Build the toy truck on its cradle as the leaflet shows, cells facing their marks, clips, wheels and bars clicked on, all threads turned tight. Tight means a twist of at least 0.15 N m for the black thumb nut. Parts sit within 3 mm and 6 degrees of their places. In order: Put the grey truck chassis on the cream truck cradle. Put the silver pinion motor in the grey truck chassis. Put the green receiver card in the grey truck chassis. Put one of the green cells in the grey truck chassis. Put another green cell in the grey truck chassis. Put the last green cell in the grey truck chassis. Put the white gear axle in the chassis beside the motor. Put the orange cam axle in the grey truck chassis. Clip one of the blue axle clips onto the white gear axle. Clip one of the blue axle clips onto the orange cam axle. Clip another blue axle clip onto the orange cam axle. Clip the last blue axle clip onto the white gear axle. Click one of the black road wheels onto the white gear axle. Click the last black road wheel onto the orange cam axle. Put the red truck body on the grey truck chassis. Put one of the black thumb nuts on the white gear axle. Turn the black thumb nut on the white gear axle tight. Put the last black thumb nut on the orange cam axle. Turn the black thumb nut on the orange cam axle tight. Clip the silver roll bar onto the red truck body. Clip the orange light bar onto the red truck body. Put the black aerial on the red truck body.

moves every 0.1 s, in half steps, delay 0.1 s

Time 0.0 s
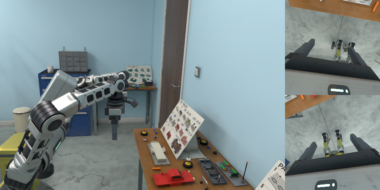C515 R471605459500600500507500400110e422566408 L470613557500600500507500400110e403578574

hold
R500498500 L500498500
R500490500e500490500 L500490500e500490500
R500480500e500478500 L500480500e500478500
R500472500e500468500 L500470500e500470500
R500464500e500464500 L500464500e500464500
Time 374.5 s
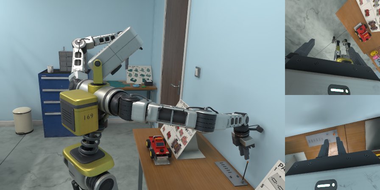C515 R633643480529595506518500402025e559577435 L461555614500600500569500428110e398519584

R504502501
hold
R500500500
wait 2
R504508499
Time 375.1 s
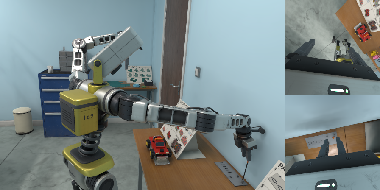C515 R635644479530595506518500402025e559577437 L461555614500600500569500428110e398519584

R509516497
R508522499
R506526501
R504522499
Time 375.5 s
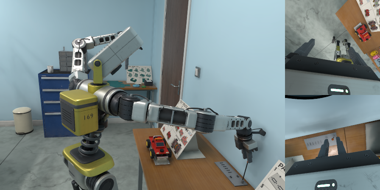C515 R636647479530595506518500402025e560579439 L461555614500600500569500428110e398519584

R502516498
R500508500
hold
R500500500
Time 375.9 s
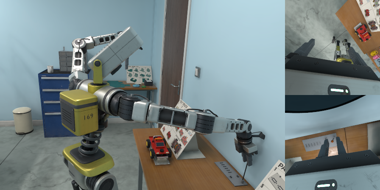C515 R637650479530595506518500402025e560580440 L461555614500600500569500428110e398519584

hold
R500500500500500500475
hold
hold
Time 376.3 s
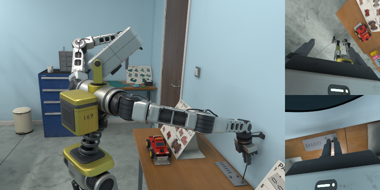C515 R637650479530595506518500402007e560580440 L461555614500600500569500428110e398519584

hold
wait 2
R500492500
R500484500
R500478500
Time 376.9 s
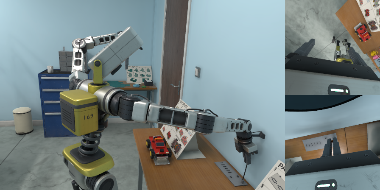C515 R637649479530595506518500402006e560580440 L461555614500600500569500428110e398519584

R500476500
R496474499e498480489
R490470498500498500500
R472458495500494500500
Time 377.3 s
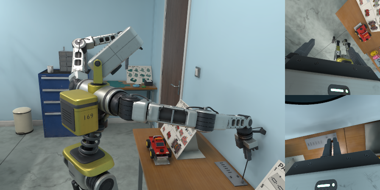C515 R636644479530595506518500402006e560577438 L461555614500600500569500428110e398519584

R454444495500490500500
R441432498500488500500
R432430505500486502500
R425438522500484502500
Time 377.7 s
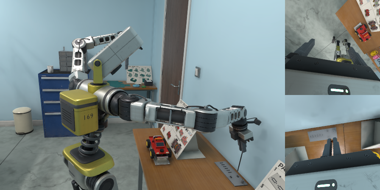C515 R625630478531595508526500403006e557572427 L461555614500600500569500428110e398519584

R422450540500484502500
R420460554500484502500
R421468564500484500500
R422476568500484500500
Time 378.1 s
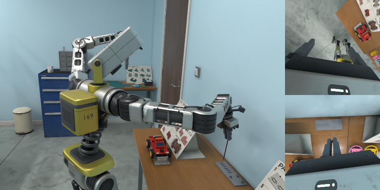C515 R610621486529595511536500407006e554570420 L461555614500600500569500428110e398519584

R423482572500484502500
R425482573500486502500e513488531
R425484573500486502500e514482537
R425484573500484500500
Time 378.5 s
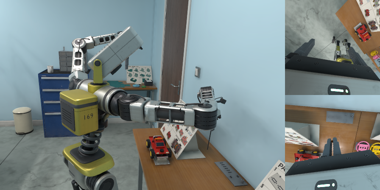C515 R591615503527595514548500412006e556568425 L461555614500600500569500428110e398519584

R425484573500484500500
R425484573500486502500
R425484573502486502500
R425484573502484500500
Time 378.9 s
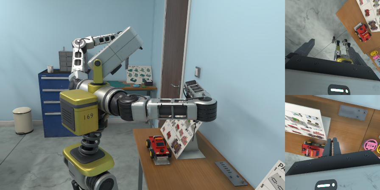C515 R576612517526595517556500417006e559565436 L461555614500600500569500428110e398519584

R426484571500484500500e507480570
R427484571500486500500e502474575
R427484573500486500500e500484575
R425486573500484500500e495488578
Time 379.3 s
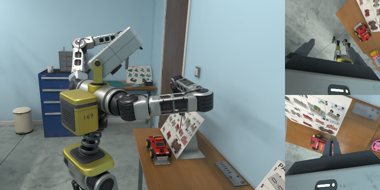C515 R557608535523595520566500425006e561561451 L461555614500600500569500428110e398519584

R425492573500484500500e489484581
R426504571502484500500
R428520567502484500500
R440542559500486500500
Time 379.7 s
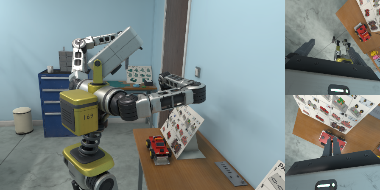C515 R541608551521595523575500434006e558558470 L461555614500600500569500428110e398519584

R454562545500488500500
R471572530502490500500
R486572514502492500500
R495554505
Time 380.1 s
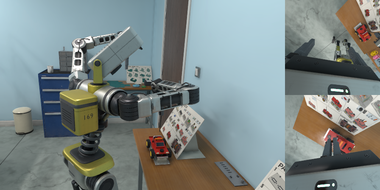C515 R531622560519595525580500441006e555563482 L461555614500600500569500428110e398519584

R500532500500498500500
R500514500
hold
hold
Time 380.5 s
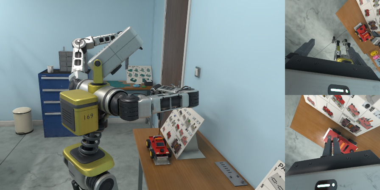C515 R531628560518595525581500442006e555568483 L461555614500600500569500428110e398519584

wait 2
R507506493503500496500
R512512488505500495500
R512512488507500495500
R510510491507500495500
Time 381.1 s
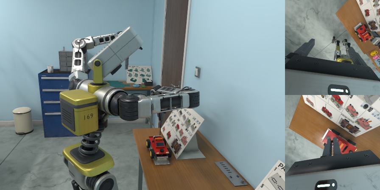C515 R533629559520594527581499442006e556568481 L461555614500600500569500428110e398519584

R505506495
hold
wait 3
R500502500
R502504502
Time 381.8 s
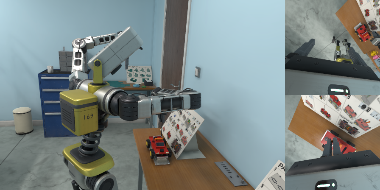C515 R534631558522593530581499442006e557569479 L461555614500600500569500428110e398519584

R502506502
R502508500
R500508500
R500508500
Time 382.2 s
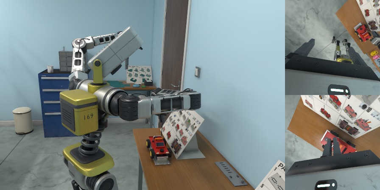C515 R534632558522593530581499442006e557570479 L461555614500600500569500428110e398519584

R498506500
R498504502
R498504502
R498506502
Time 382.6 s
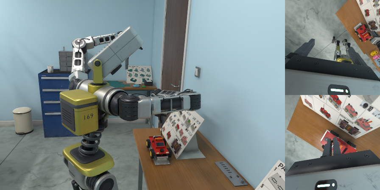C515 R534633558522593530581499442006e557570480 L461555614500600500569500428110e398519584

R498506502
R498506502
R498506502
hold
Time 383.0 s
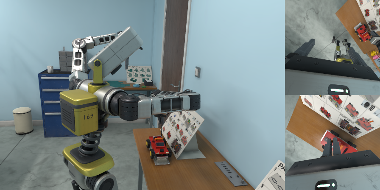C515 R533634558522593530581499442006e556571480 L461555614500600500569500428110e398519584

R500502500
hold
hold
R500502500500500500521
hold
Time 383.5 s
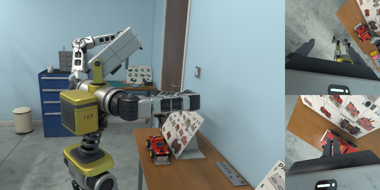C515 R533635558522593530581499442006e556571480 L461555614500600500569500428110e398519584

hold
hold
hold
hold
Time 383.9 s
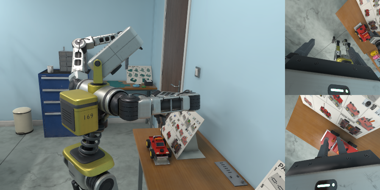C515 R533635558522593530581499442027e556572480 L461555614500600500569500428110e398519584

hold
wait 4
R500496500
R500486500
R500472500500500500504
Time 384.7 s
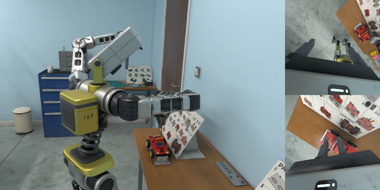C515 R533635558522593530581499442027e556571480 L461555614500600500569500428110e398519584

R498454498
R495442495500500500508
R482436487
R469438479500500500507
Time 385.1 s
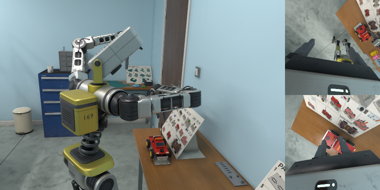C515 R532624557523593530581499442040e556567479 L461555614500600500569500428110e398519584

R467454476
R473474479500500500503
R484494487
R493508493
